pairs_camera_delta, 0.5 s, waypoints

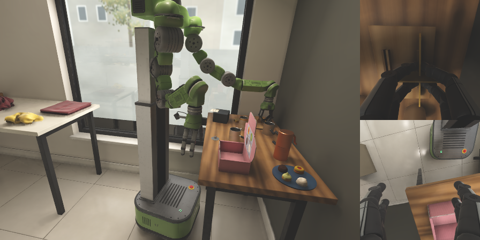R 56 110 803, -3 93 35, 36 -32 87, 126, tips 18 -74 147, 18 74 147, -18 74 147, -18 -74 147. L 629 7 1360, -2 93 36, 98 8 -16, 0, tips 18 6 147, 18 -8 147, -18 -7 147, -18 7 146. Base. Camera 1308, 3 -93 -35

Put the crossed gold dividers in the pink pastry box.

R: position x=-1 y=+0 z=+0 rotation rx=+0.1 ry=+0.0 rz=+0.0 | L: position x=-3 y=-21 z=-10 rotation rx=-0.1 ry=-0.1 rz=+0.0 thumb thumb_x=+0 thumb_y=-12 thumb_z=-6 index index_x=+0 index_y=+17 index_z=-8 middle middle_x=+0 middle_y=+17 middle_z=-8 ring ring_x=+0 ring_y=-15 ring_z=-7 | base forward=+0 left=+0 turn_left=+0.0
